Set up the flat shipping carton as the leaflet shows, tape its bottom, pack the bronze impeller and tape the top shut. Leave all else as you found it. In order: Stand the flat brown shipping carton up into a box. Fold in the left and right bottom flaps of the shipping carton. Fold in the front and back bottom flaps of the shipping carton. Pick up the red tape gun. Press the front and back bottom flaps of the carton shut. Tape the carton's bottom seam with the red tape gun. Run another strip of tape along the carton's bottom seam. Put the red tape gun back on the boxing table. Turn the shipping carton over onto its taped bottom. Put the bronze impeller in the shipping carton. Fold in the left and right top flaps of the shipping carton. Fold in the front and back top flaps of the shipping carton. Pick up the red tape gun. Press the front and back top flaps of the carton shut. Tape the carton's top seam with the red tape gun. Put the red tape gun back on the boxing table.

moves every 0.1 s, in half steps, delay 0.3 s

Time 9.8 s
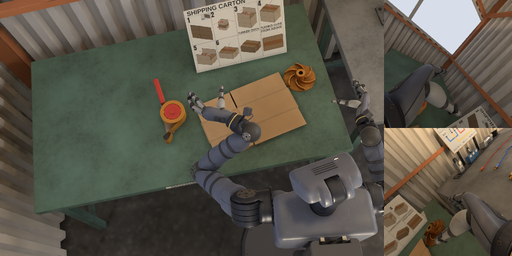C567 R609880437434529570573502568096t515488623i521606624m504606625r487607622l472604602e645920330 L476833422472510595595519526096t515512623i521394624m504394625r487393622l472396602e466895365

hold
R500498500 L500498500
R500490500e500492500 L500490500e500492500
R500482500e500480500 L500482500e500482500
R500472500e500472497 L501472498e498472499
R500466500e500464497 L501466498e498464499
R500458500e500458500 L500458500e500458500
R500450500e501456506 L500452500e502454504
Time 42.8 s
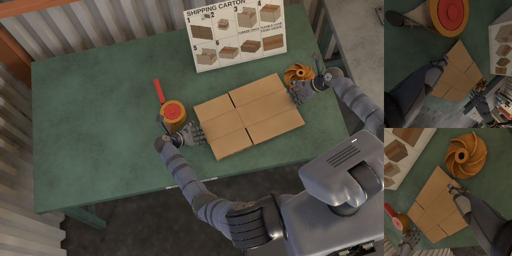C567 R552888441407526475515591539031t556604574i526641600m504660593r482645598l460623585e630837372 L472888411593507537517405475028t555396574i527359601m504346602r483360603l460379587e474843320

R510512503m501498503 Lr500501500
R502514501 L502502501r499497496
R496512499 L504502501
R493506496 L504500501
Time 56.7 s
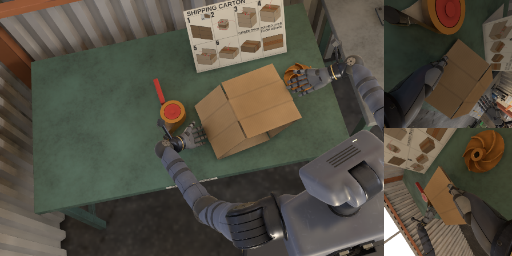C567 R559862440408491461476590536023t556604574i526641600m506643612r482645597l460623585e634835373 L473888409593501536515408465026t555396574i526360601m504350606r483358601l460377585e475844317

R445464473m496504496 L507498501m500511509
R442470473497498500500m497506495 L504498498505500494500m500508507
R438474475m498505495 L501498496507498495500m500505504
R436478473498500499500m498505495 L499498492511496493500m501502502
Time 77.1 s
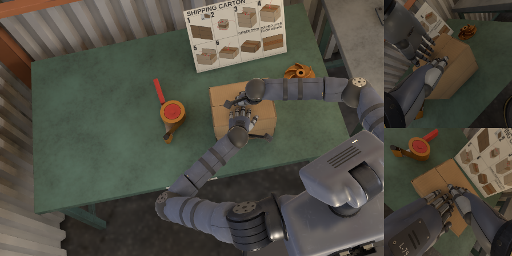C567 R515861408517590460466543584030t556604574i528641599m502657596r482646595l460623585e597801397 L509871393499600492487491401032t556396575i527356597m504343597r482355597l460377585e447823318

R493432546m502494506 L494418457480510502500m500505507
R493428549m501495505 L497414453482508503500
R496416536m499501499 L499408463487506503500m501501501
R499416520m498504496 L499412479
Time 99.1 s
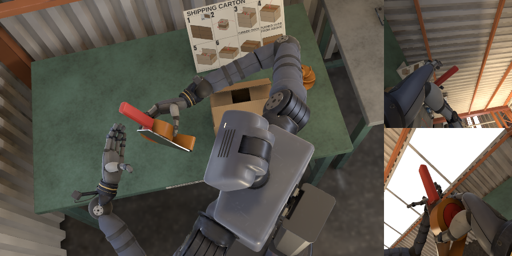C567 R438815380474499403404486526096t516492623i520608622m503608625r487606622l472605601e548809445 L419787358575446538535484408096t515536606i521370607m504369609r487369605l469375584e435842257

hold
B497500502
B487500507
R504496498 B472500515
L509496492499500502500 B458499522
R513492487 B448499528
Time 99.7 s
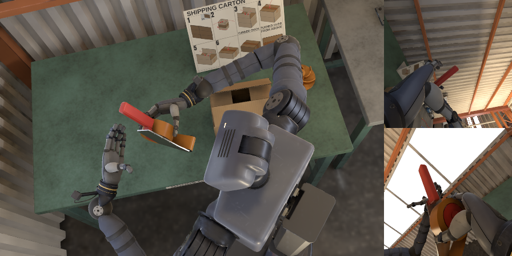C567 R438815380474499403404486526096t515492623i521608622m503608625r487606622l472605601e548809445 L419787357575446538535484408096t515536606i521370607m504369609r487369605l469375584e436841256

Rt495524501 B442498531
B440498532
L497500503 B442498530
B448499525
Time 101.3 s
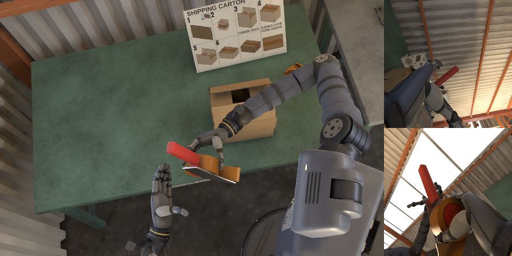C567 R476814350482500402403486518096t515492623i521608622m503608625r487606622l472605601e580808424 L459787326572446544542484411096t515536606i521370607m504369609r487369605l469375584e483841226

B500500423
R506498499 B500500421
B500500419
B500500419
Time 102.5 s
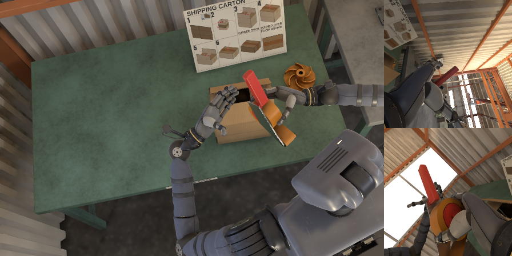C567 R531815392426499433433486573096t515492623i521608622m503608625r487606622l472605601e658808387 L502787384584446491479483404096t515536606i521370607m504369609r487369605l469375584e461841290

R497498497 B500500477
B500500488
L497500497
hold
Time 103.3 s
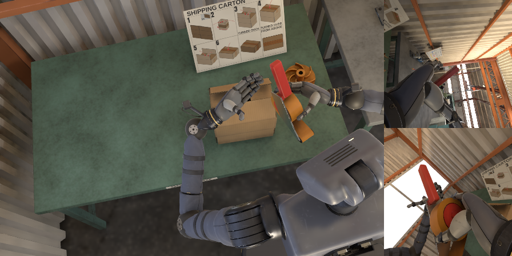C567 R546815396416500445446486583096t515492623i521608622m503608625r487606622l472605601e671808372 L517787392581446478465483408096t515536606i521370607m504369609r487369605l469375584e462841306

Rt497525501r504487503 L518498520t500496505i500505505m500506505
L529496537500500497500t500496504i500506504m500506504r500505504
L540494549t500496503i500507505m500506504r500505504l501504504
L551492552t500497502i500506504m500506504r500505504l501504504
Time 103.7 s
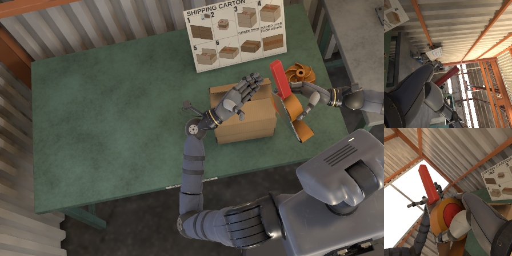C567 R546815396417500445445486583096t515492623i521608622m503608625r487606622l472605601e671808372 L517787393582446479465483408096t515536607i521371608m504370609r487370605l469376584e462841306

L555488550t500497502r500505504
L557484547t500497502i500504504m500504504r500505504l501502502
L557482541500498500500t500497502i500504503m500504503r500505503l501503503
L554480526t500497502i500505504m500505504r500505503
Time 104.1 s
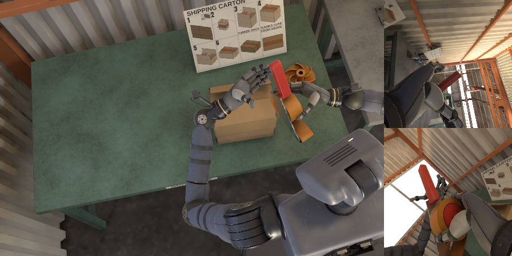C567 R546815396417500445445486583096t515492623i521608622m503608625r488607622l472605601e671808372 L525786402581445478464484408096t515530612i521379614m504378615r487377611l471381590e467842317

L548476511t500497502i500507504m500506503r500505503l500503503
L542470490t500496502i500506503m500505503r500504503l500504503
L536470475t500496502i500507504m500505503r500504503l500504504
L529472472t500496503i500506503m500505503r500504503l500504504
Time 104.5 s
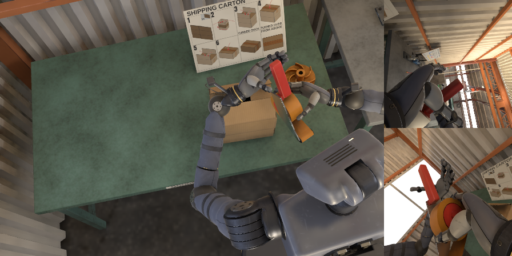C567 R546815396417499445445486583096t515492623i521608622m503608625r488607622l472605601e671808372 L537782411581445478465484408096t515526615i521384618m504384620r487383615l472384593e473840327

L522478477t500496503i500506503m500505503r500505503l500505504
L514486483t500496502i500506502m500505501r500505503
L508492491t500495503m500505501r500506502l500507505
L504496495t500494503m500505500r500506501l500506504
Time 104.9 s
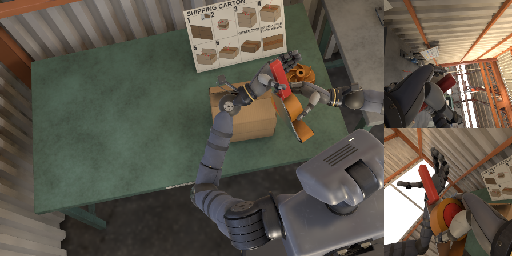C567 R546815396417499445445486583096t515492623i521608622m503608625r488607622l472605601e671808372 L545776407581445479465484408096t515522618i521392623m504390624r488388619l472388597e473839329

Li500506500m500506500r500505500
Lt500494502m500505500r500504500
Lt500495502i500505500m499506500r500504500l500504502
Li501505500m499506500r500504500l500504502
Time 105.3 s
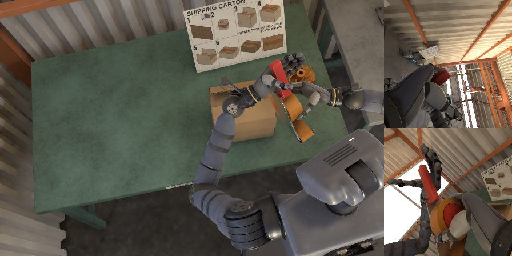C567 R546815396417499445445486583096t515492623i521608622m503608625r488607622l472605601e671808372 L547774405581445479465484408096t515516621i521398625m504396625r488395622l472397603e472839329

Lt502486501i501507500m500508500r500507500l500506503
Lt503481502i501515501m500513500r499515501l497505502
Lt504467502i502509502m499509502r498515501l497514505
Lt503467499i502515500m499515498r497515500l497514504
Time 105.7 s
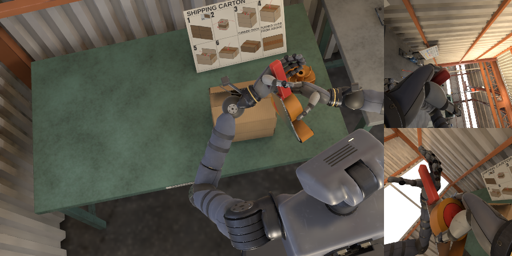C567 R546815396417500445445486583096t515492623i521608622m503608625r488607622l472605601e671808372 L547774405581445479465484408091t515510624i521405625m504404625r488401622l472403606e472839329

Rm501479501r503488503 Lt504464494i502515499m500515497r499515499l498514503
Lt504464488i501515499m501515497r500515498l499514502
Lt505467483i499515497m501514495r501514497l500514501
Lt504470479i498514496m501513495r502514496l501514500
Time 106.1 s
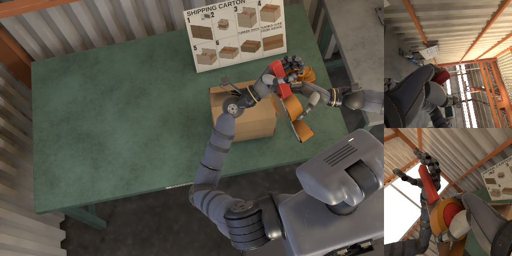C567 R546815396417500445445486583096t515492623i521608622m503608625r488607622l472605601e671808372 L547774405581445479465484408046t519479626i523419627m503417626r486417623l469415611e472839329

Lt503474476i498514496m501513494r502513495l503514499
Lt502476474i499514495m501512493r502513494l505513498
Lt502478473i499516495m500512493r501512494l505510498
Lt502480473i498518493m500511492r501512493
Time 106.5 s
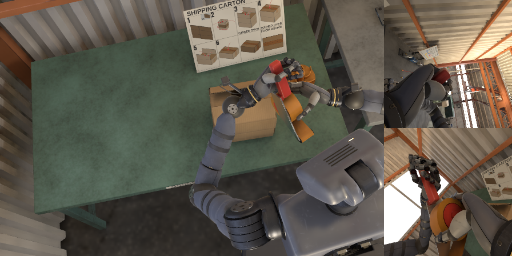C567 R546815396417500445445486583096t515492623i521608622m503608625r488607622l472605601e671808372 L547774405581445479465485408000t524442612i523435625m504437620r486436619l469435613e472839329

Lt501482477i497519493m500510491r502511492
Lt500487493i497507500m501509493r502511492l499495501
Lt502488494i497511498m500509490r502510491l500494501
Lm500508490r503509491
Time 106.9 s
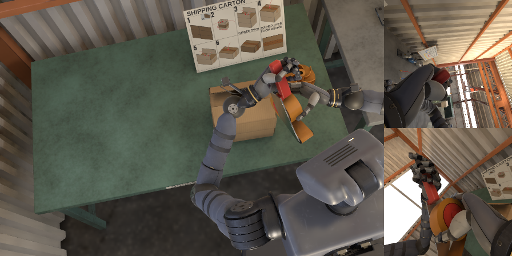C567 R546814396417499445445487583096t516492623i521608622m504608625r487606622l472605601e671809372 L548774405580444478465486407000t524434603i524435624m505452611r488452612l472447611e473839329

Lm500508490r501508490
Li499514496m500507489r501508490
Lm500506489r500507489l501499500
Lm500504490r500506489l501498500
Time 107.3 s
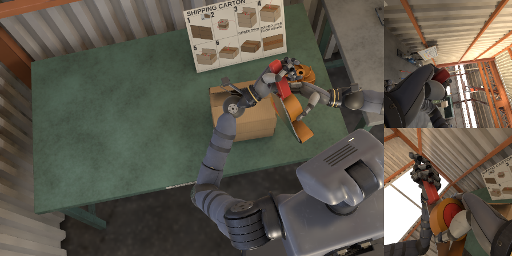C567 R546815396417499445445487583096t516492623i521608622m503608625r487606622l472605601e671809372 L547774405580445478465486407000t524433605i522432625m505463599r491465600l470442612e473839329

Lm500502492r500504490
hold
hold
Lt491499503i498507501m500498497r500497498l499495500
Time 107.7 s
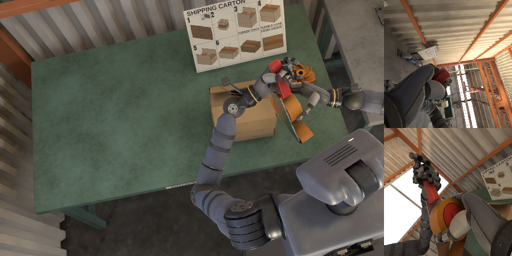C567 R546815396417499445445487583096t516492623i521608622m503608625r487606622l472605601e671809372 L548774405580445478465486407000t524433606i523432625m505471586r492474587l470441613e473839329

Lt497486488i499507500m501499495r500499495
Lt498480478i499507500l501496500
Lt499479474m501500496
Lt499481478i499510498r500501500l503499500
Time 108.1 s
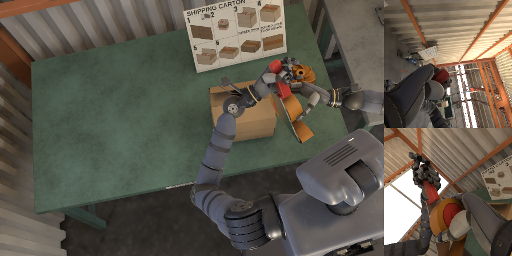C567 R546815396416499445446487583096t516492623i521608622m503608625r487606622l472605601e671809372 L547774405581445478465486407000t524435607i523432626m505471582r492476581l469439613e473839329

Lt500484482i499513498l503501500
Li499514498
Rt495525501i499476505m502479501 Lt500485485
hold
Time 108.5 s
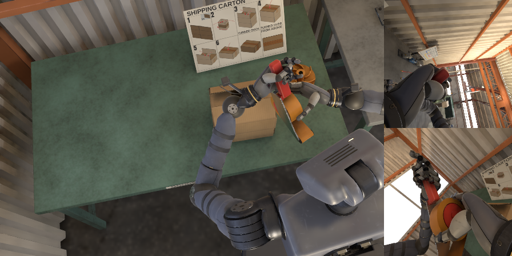C567 R546815396416499445446487583096t516492623i521608622m503608625r487606622l472605601e671809372 L547774405581445479466486407000t521432601i522428627m505470581r492475578l468435613e472839329

hold
Rt495519502i499482505m501485502r502491502
Rt498506501i500494502m500495501r501497501
Rt500499500i500501500m500501500r500501500l500501500
Rt500499500i500501499m500502499r500502499l500502498
Rt500498500i500502498m500503498r501503498l500503498
Rt500498500i500504497m500504497r501504497l500504497
Rt500488494i500511493m500509494r501508495l499512491
Rt500486492i500508495m500505496r500506496l499509493
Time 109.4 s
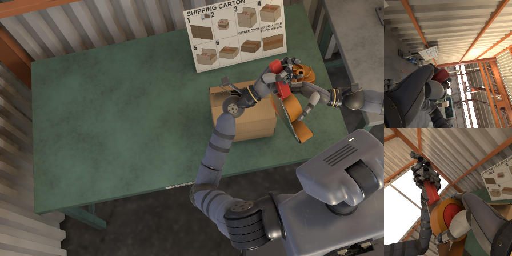C567 R546814396416499445446486583096t516488623i521610621m504609625r487609621l471607600e671809372 L547775405581445479465485407000t521432601i522428627m505470581r491475579l469435613e472839329

Rt500491494i500504498l500504497
Rt500499499i500498502l500499501 Ll502500500
Rt502503501i500496503 Ll501499500
Ll501498500
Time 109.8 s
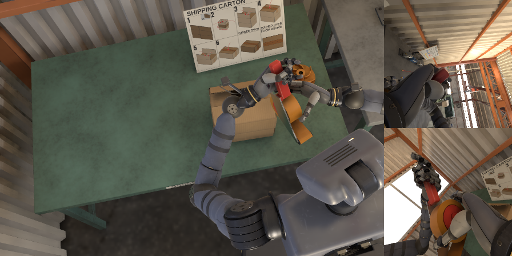C567 R546814396417499445446486583096t516478618i521619615m503617620r488615617l472614595e671808372 L547775405581445479465485408000t521432601i522428627m505470581r491475579l469435613e472839329

Rt500502500 Ll501497500
Rt498501501 Ll501497500
hold
Rt500500501
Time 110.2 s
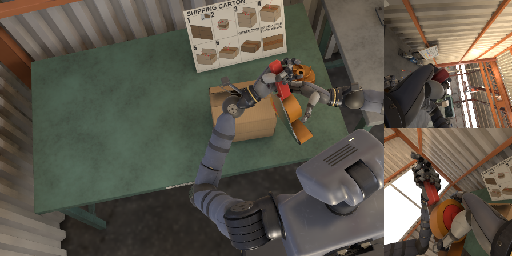C567 R546814396417499445445486583096t517477617i521616618m503616619r487616616l472613596e671808372 L547775405581445479465485408000t521432601i522428627m505470581r491475579l468434613e472839329

Rt499500500
hold
Rt500500499
R501500498
R507500504
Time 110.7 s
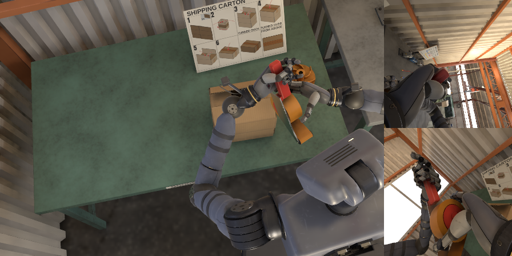C567 R546814396417499445445486583096t515478618i521616618m503616619r487616616l472613596e671808372 L547775405581445479465485408000t521432601i522428627m505470581r491475579l468432613e472839329

R517500511
R533500522
R547500531
R553500536
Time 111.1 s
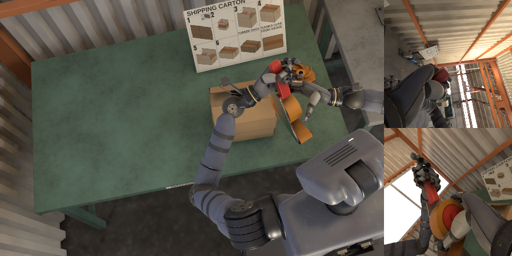C567 R547814397417499445445486583096t516478617i521616618m503616619r487616616l471613596e671808372 L547775405581445479465485408000t521432601i522428627m505470581r491475579l468432613e472839329

R552500535
R541500526
R524500515
R511500506
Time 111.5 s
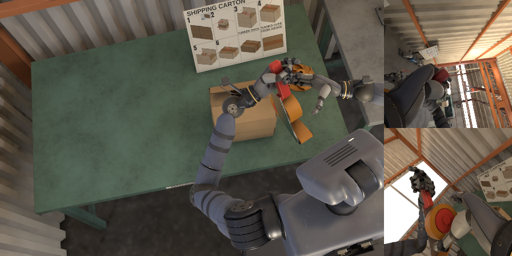C567 R557815404417500445446486583096t516478617i521616618m503616619r487616616l471613596e675804370 L547775405581445479465484408000t521432601i522428627m505470581r491475579l468432613e472839329

hold
hold
Lt498488493i499505499m501498496r500498497l502494500
Lt502482483i499511499m501500494r500500494l498495500
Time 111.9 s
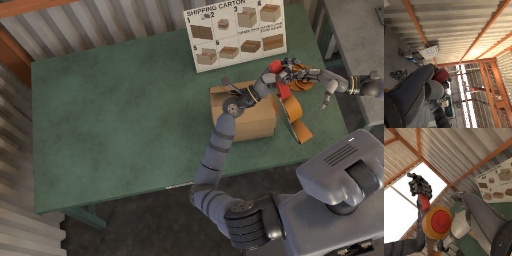C567 R562815407417500445445486583096t516478617i521616618m503616619r487616616l471613596e678801369 L547775405581445479465485408000t521432601i522428627m505470581r491475579l468432613e472839329

Ll498497500
Li500514498r500502497
Lt501483484i500514498l501500500
Lr500501499l502499500
hold
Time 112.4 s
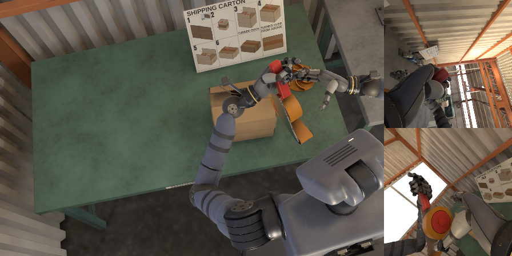C567 R562815407417499445445486583096t516478617i521616618m503616619r487616616l471613596e678801369 L547775405581445479465484408000t522430600i522424627m505469580r491473576l466427613e472839329

R500498500
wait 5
L501496498
hold
hold
hold
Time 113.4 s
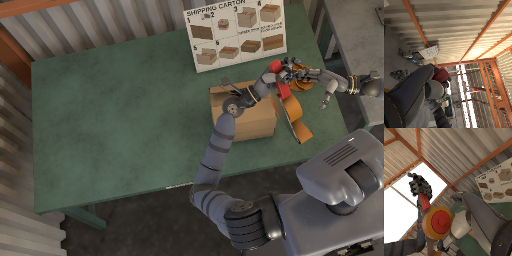C567 R562815407417499445445486583096t516478617i521616618m503616619r487616616l471613596e677801369 L547775405581445479465484408000t521430600i522426627m505468580r491473576l466426613e472839329

Ll501494499
Ll500495499
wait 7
Rt505503502i501501500
Rt533522505i502509495m501505499r500502499
Rt558555495i503514492m501517496r499508496l498502498
Rt556585475i505524482m501527490r497519490l495503497
Rt520597456i504518485m500530484r496521488l491506494
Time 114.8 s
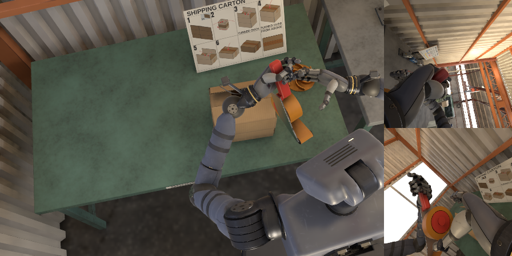C567 R562815407417499445445486583096t519479618i521617618m503617619r487616616l471613596e677801369 L547774405581445479465484408000t521430601i522426627m505468580r491473576l467424612e472839329

Rt487575461r496516489l491509491
Rt477542478i501504495r498508493l493507492
Rt483517491m500502497r499506494
Rt490506498m500501499l498502497
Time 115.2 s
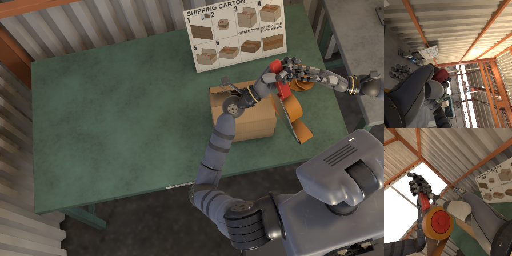C567 R562815407417499445445486583054t581575589i526640601m504649607r484637605l466615594e677801369 L547774405581445479465485408000t521430601i522426627m505468580r491473576l467424612e472839329

R498502499501500498500l499502497 L494498501499498502500
R494506501505502494500 L483498504500492503500
R490510502507502488500t499501500 L461498509502484504500e467488486
R483516504512504479500 L439500514502474507500
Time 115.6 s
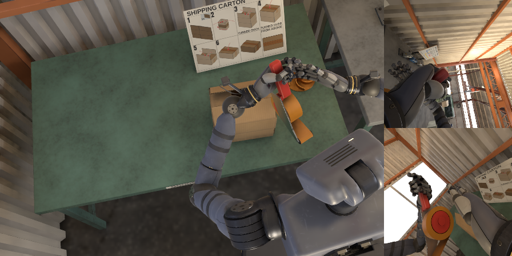C567 R562815407417500445445486583030t558603574i527643597m504654602r482645598l460621587e677801369 L547774405581445479465484408000t521430601i522426627m505468580r491473576l467424612e472839329

R478522505516506474500 L422500519502466510500
R476522507517506473500t501500500 L417500522504464511500
R476524507519506471500t499501500 L415498521504464511500
R476524507519508471500 L417500522504462511500
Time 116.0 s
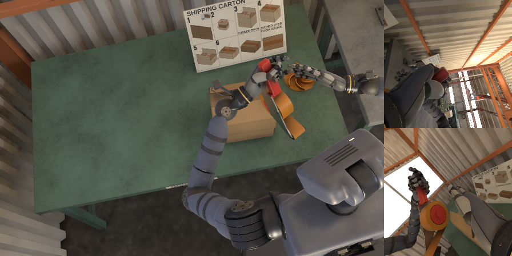C567 R559818408416513447446487583030t557604574i527643597m504654602r482645598l460623585e677799371 L538775408585448490480485403000t521430601i522426627m505468580r491473576l467424612e466837326

R476524507519508471500t501500500 L418500524504462511500
R476524504519506471500t499500500 L418500521504462511500
R475524505519506471500 L417500522504462511500
R475524505519506471500 L417500522505464509500e473482476
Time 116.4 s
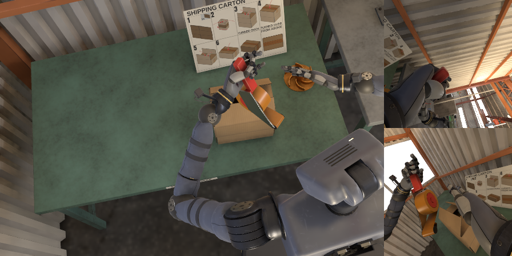C567 R554824410419536454447488584030t557604574i527643597m504654602r482645598l460623585e675793376 L520775415589456513508488401000t521430601i522425627m505468580r491473576l467423612e456833319

R476524507519506471500 L417500522505464509500e513520485
R476526507517506470500e439416549 L418504524504462511500e538542492
R478526508517508470500 L417504525504460511500e548546501
R478528505517506470500 L417504525502460510500
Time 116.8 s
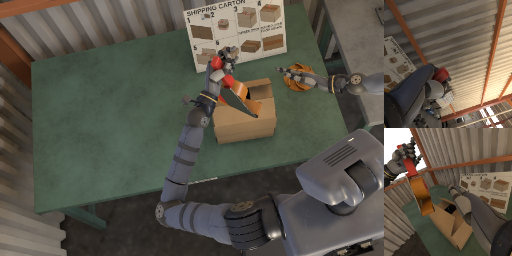C567 R549830411427558464449488585030t556604574i527643597m504654602r482645598l460623585e669780385 L502776420585461535535494407000t521430601i522425627m505468580r491473576l466423612e447826313

R475526505519506471500e420444535 L418506521502464507500
R473526504519506471500e422456529 L415512515503470503500
R473526504520506470500e417464525 L408522507502480494500
R473528504520506470500e417470522 L403534498501490486500
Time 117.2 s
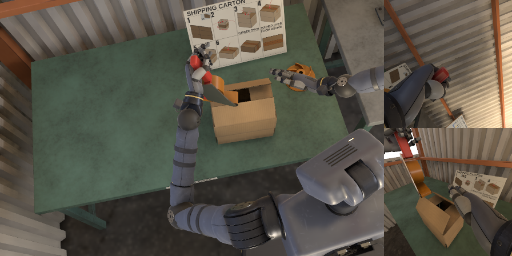C567 R545837414440576475450488586030t556604574i527643597m504654602r483645598l460623585e655764395 L484777427575465556560501420000t521430601i522425627m505468580r491473576l466423612e455835312

R473526504519506471500e415478518 L401538491502496478500
R472528503519506471500e415488515 L396542487502498476500
R473528504519506471500e417496512 L395542486502498476500
R474528507519506471500e417504509 L393542485502500476500
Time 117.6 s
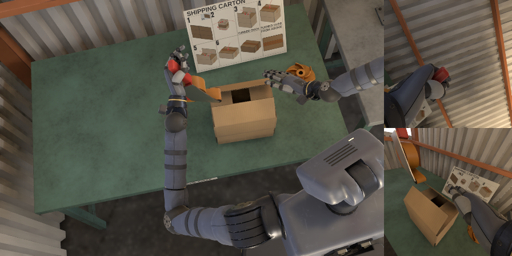C567 R540844416457590489452487587030t556604574i527643597m504654602r483645598l460623585e638756400 L464782429565460564569498428000t521430601i522425627m505468580r491473576l466423612e452833308

R475528505517506473500e420512506 L399542487503500474500
R475528505517506473500e427520504 L404542488503500474500
R479526503515506476500e441528503 L420546491501500477500
R486524499511504483500e459532503 L441546493501500483500
